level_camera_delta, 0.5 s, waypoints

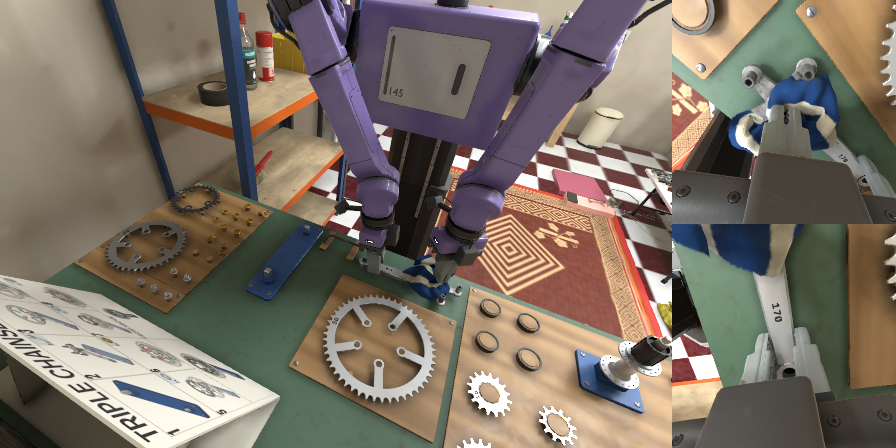R 136 536 487, 14 99 -6, -39 0 -92, 21. L 267 498 432, 0 100 0, -98 0 -22, 3. Base. Camera 546, 5 65 75, 100 -8 0

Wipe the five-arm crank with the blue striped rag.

R501499500500500500479 L500511500500499500502 B500500500
